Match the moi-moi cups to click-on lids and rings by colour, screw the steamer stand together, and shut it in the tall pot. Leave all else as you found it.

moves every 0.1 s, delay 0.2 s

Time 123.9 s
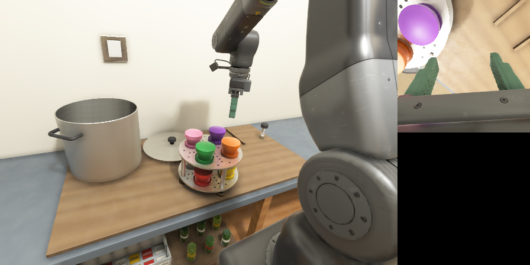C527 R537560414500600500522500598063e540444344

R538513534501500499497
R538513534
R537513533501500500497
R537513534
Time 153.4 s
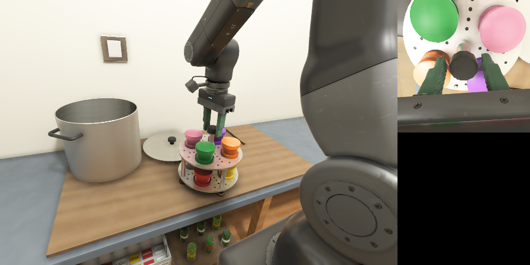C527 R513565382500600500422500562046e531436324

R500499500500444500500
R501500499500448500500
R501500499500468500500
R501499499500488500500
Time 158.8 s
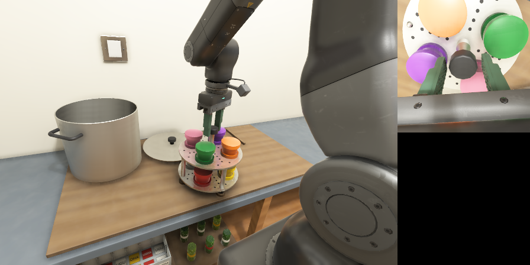C527 R513565382500600500451500413046e531436324

R500499499500445500500
R500499500500446500500
R501499500500446500500
R501500499500445500500
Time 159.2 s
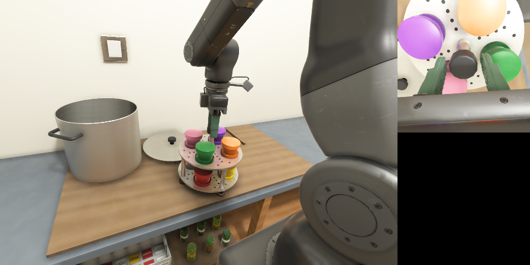C527 R513565382500600500529500404046e531436324

R501500499500445500500
R500499499500446500500
R500499499500446500500
R500500499500445500500
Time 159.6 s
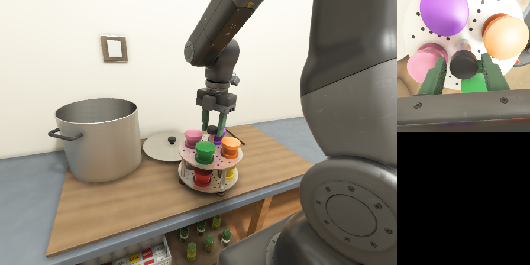C527 R513565382500600500590500455046e531436324

R501500500500445500500
R501499500500446500500
R500499499500446500500
R500500499500445500500
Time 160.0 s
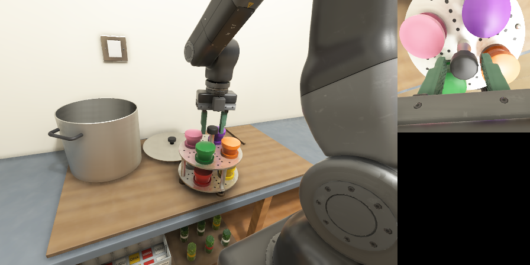C527 R513565382500600500594500535046e531436324

R500500499500445500500
R500499500500446500500
R500499499501446500500
R501500499501445500500
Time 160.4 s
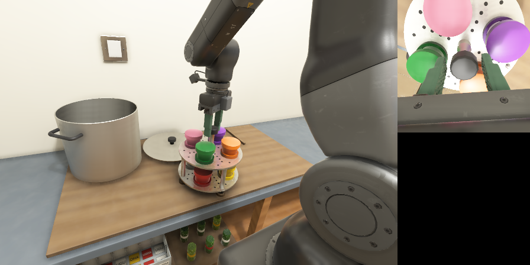C527 R513565382500600500539500592046e531436324

R501500499500445500500
R501499500500446499500
R500499500500446500500
R500499499500445500500
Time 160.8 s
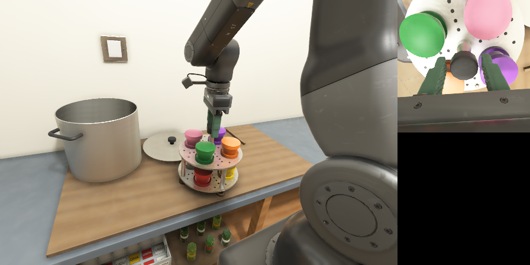C527 R513565382500600500460500592046e531436324

R501500499500445500500
R501500499500445500500
R500500499500446500500
R500499499500446500500
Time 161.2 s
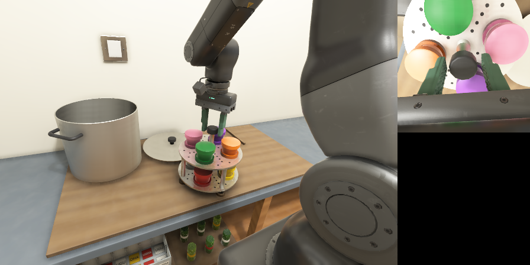C527 R513565382500600500406500534046e531436324

R500499499500458500500
R501499500500479500500
hold
hold
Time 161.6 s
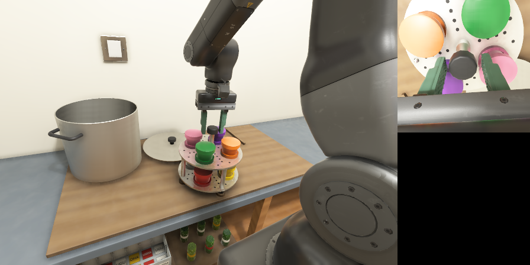C527 R513565382500600500403500476046e531436324

R500500499500500500475
hold
hold
hold
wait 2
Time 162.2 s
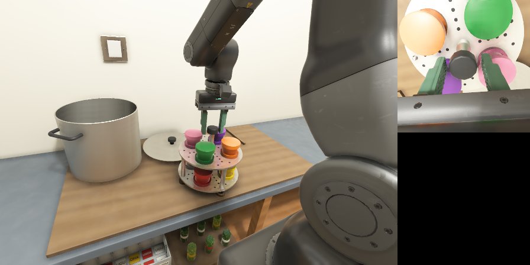C527 R513565382501600500403501475035e531437324

R500499499501513501500
R500499499501535501500
R500499499500550500500
R500499499500555501500
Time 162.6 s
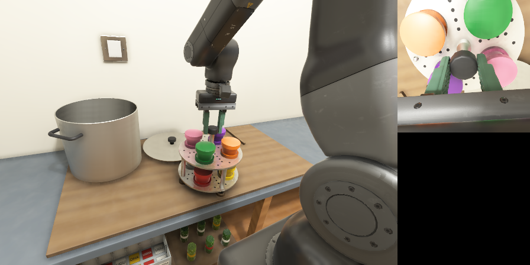C527 R513565382500600500401500490034e531436324

R500499499500556501500
R500499499500556501500
R500499499500556501500
R500499499500556501500
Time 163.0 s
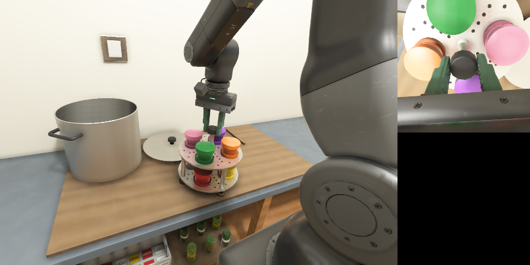C527 R513565382501600500424500565034e531436324

R500499499501556500500
R500499499501555500500
R500499499501555500500
R500499499501556500500
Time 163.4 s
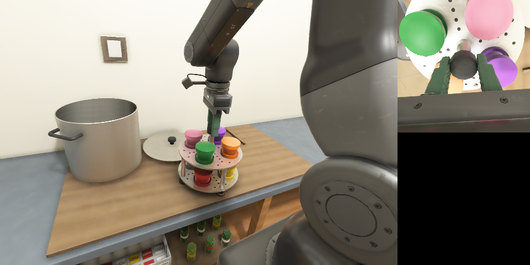C527 R513565382501600500497500600034e531437324

R500499499501556500500
R500499499501556500500
R500499499501553500500
R500499499501549500500
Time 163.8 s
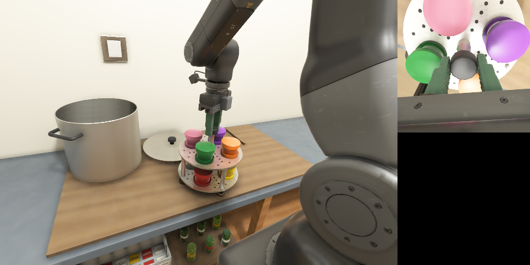C527 R513565382500600499572500570034e531437324

R500499499501544500500
R500499499500540500500
R500499499500536500500
R500499499500533500500
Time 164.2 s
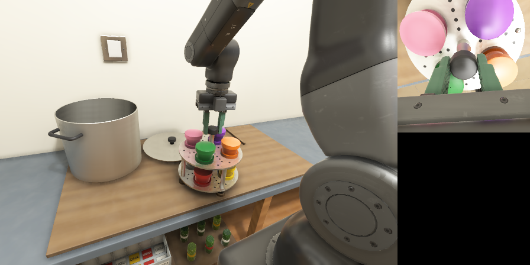C527 R513565382500600500600500509035e531436324

R500499499500529500500
R500499499500525500500
R500499499500517500500
R500499500500509501500
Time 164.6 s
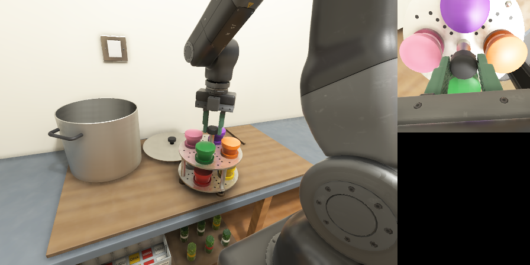C527 R513565382500600500594500466035e531436324

hold
hold
R500499500501502500511
hold
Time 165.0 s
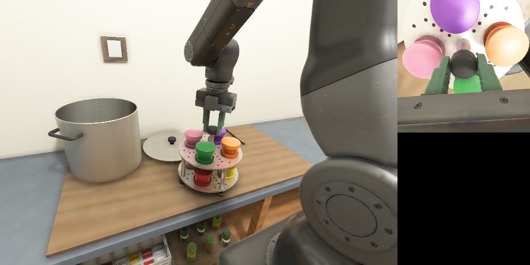C527 R513565382500600500590500457034e531436324

hold
hold
R500500499500501500500
hold
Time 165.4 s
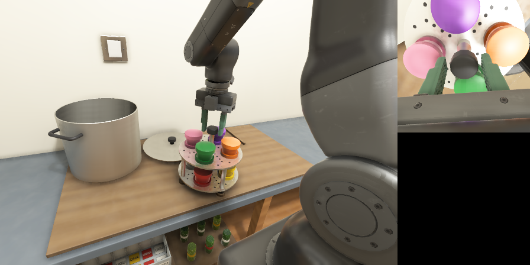C527 R513565382500600500590500456045e531436324

R501500499500503500500
R501499499500519500500
R501499499500536500500
R500500499500544500500
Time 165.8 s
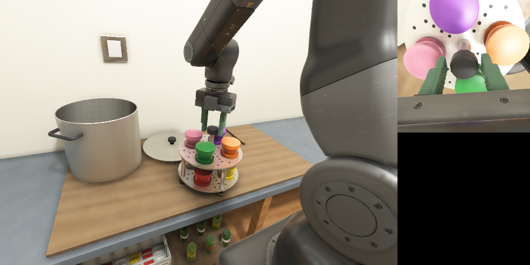C527 R513565382500600500584500445045e531436324

R500500499500543501500
R502500500498527503500
R504500501497510507500
R505500501495501511500
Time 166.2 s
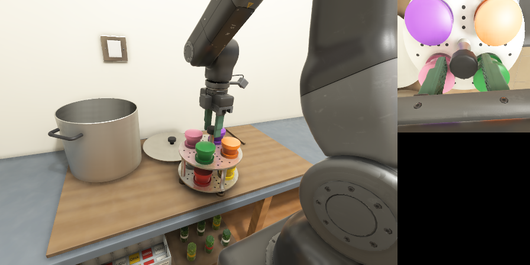C527 R513565382498600499542500409045e532436324

R506500501494499514500
R506500502493500515500
R506499502493500516500
R507499502493500517500
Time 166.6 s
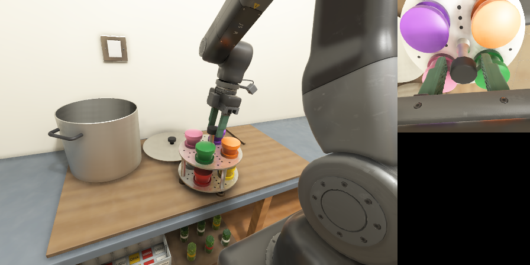C527 R515565383480597490541500409045e536437329

R507499502493500516500
R506499502494500515500
R505499502494500514500
R505499501495500512500
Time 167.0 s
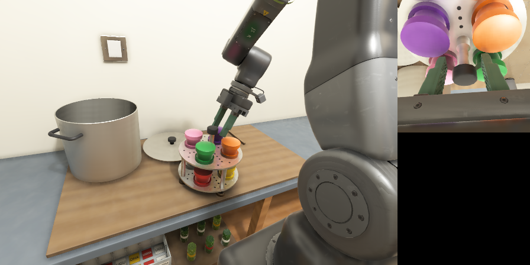C527 R518565384457588481541500409045e542440337

R504499501497500508500
R502498500499500504500
hold
hold
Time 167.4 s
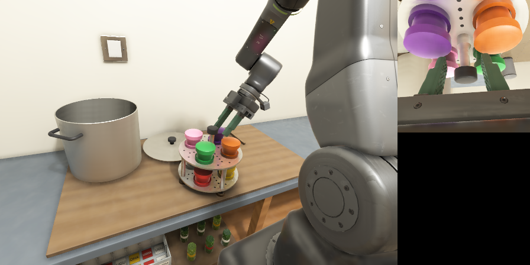C527 R520565385447581476541500409045e546442342

R500500499500500500467
hold
hold
hold
hold
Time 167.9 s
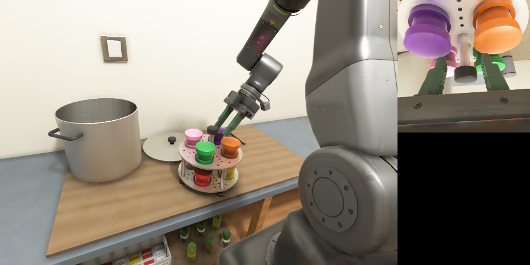C527 R520565385446581476541500409027e546442342

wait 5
R499500497
hold
hold
hold
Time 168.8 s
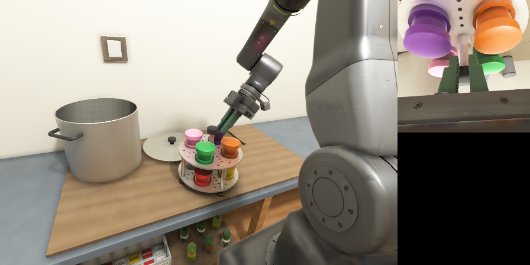C527 R519565384446581476541500409012e546442342

R498503499
R496507498
R494508497
R495507497500500500505
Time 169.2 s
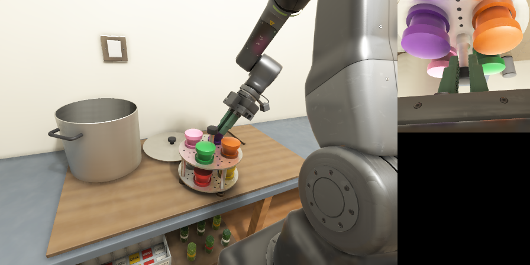C527 R519567384446581476541500409012e545443343

R497504498
hold
hold
R499500498
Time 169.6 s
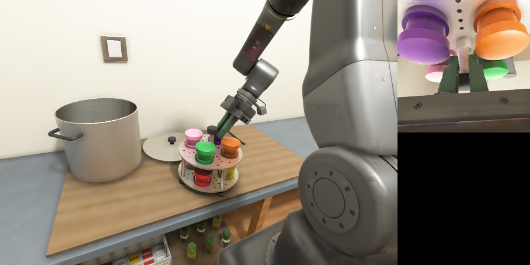C527 R517569384446581476541500409017e544444345

R497504497
R494508496
R493510496
R493509496
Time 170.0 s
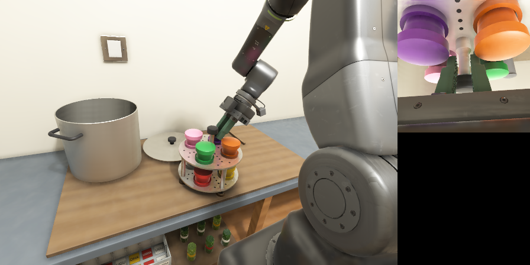C527 R516571383446581476541500409017e543444346

R496505497
R499502499
hold
R500501499500500500490
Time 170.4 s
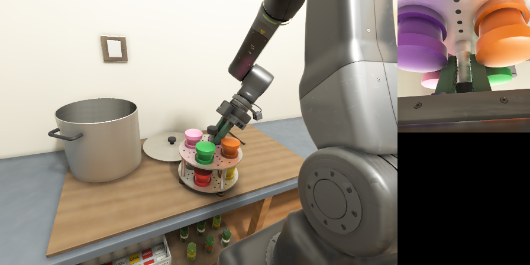C527 R514573382446581476541500409017e542445347

hold
hold
hold
hold
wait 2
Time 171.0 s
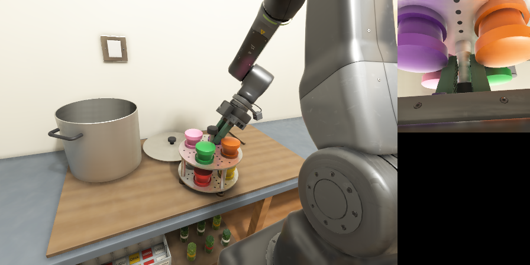C527 R514573382446581476541500409015e542445347

hold
R499493499
R499483499
R500470499
R501459499
R503447500
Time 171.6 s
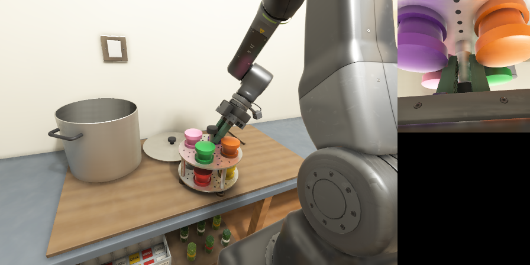C527 R514570382448582476541500409015e542443342

R502442500
R501441500
R500443500
R498442500
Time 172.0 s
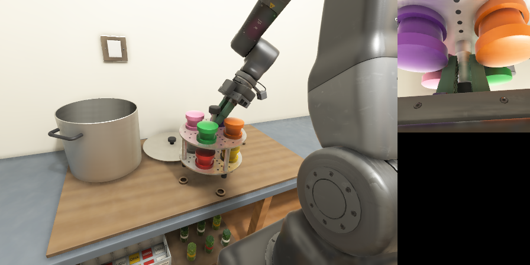C527 R514550382448582476541499409015e546435327

R494442500
R484445502
R474450504
R463460506
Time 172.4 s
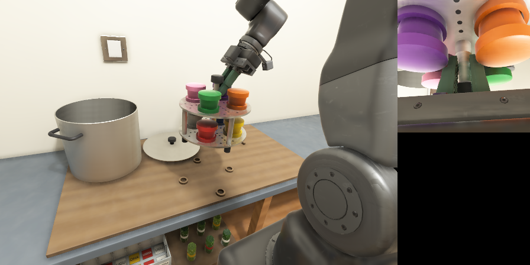C527 R512528382448582476541499409015e547432314

R455471506
R450482506
R449488507
R449492507
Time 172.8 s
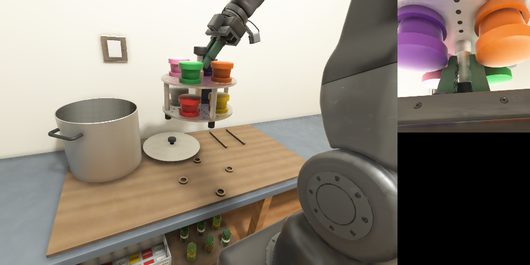C527 R495515385448582476541500409015e544432314

R449493507
R449494507
R449493508
R449493508
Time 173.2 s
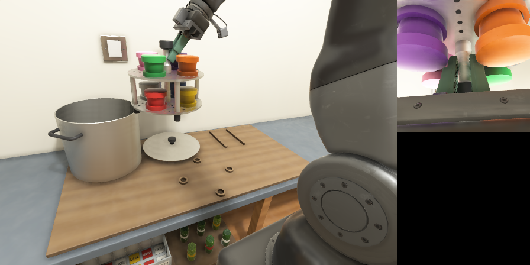C527 R472514387448582476541500409015e535434320

R449493508
R450493508
R451493508
R454493508
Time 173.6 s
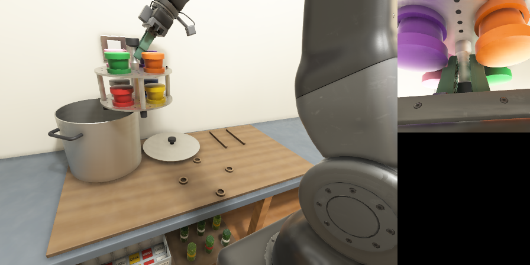C527 R449514390448582476541499409015e523439327

R459493507
R466492506
R473492505
R480492505
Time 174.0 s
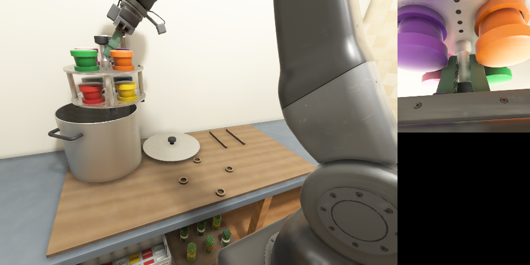C527 R429514392448582476541499409015e512446332

R486492504
R494492502
hold
hold
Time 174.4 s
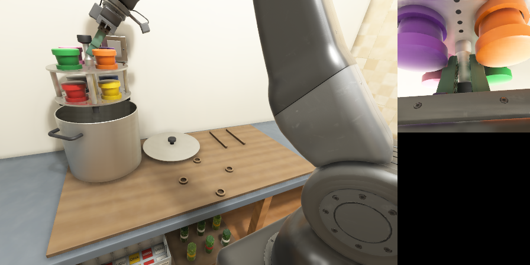C527 R419514394448582476541500409015e507449334

hold
hold
R503492500499500503500
R503492500
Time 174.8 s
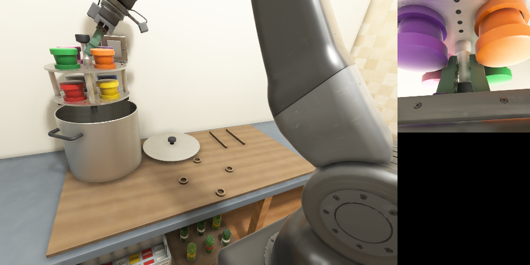C527 R419514394448582476541500409015e507449334

R504497501
R505505501
R505515501
R505522500
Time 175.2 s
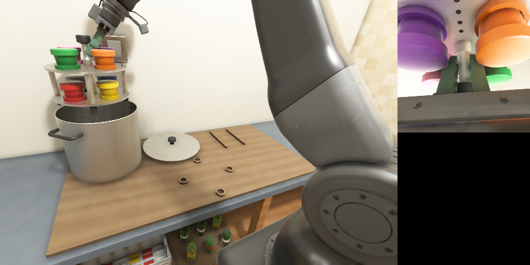C527 R419516394447581476541500409015e507449335

R504528500
R503532499
R503535499
R503536499
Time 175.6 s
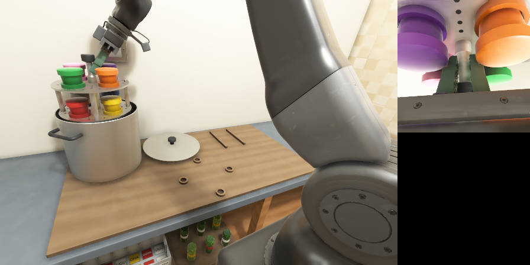C527 R420531394446581476541501409015e505452337

R504536500
R504535500
R504533500
R503530499
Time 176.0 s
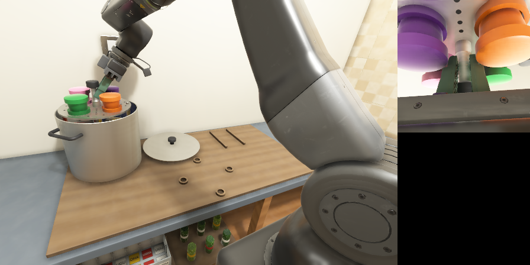C527 R420550394446581476541500409015e501457342

R503525499
R503518499
R504512500
R504507500
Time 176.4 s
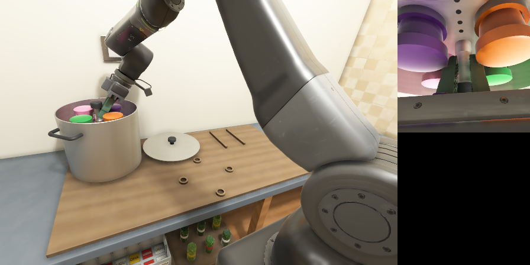C527 R420565394446581476541500409015e497463346

R503505500
R502503499
R503501499
hold
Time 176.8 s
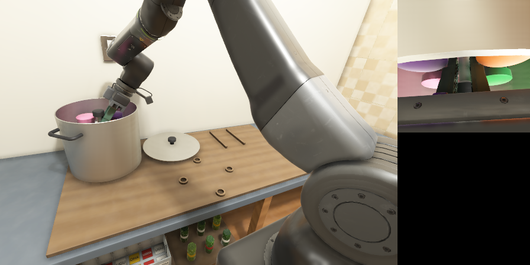C527 R420571394447581476541500409015e495465347

hold
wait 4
R503491501
hold
hold
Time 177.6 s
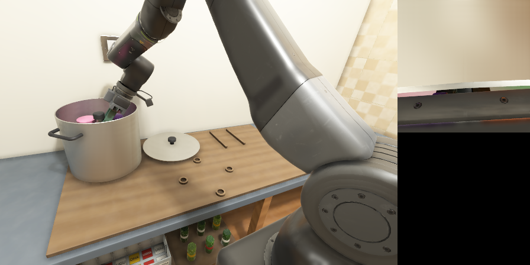C527 R420572394447581476541500409015e495466348

hold
R501498499500500500510
R501498499500500500503
R502497499
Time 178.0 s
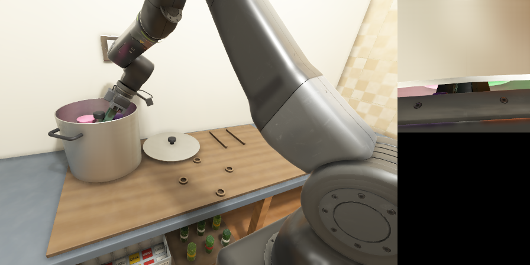C527 R420571395447581476541500409015e495466348

R504496500
R508494501499500501488
R511489502
R513483503500500500500
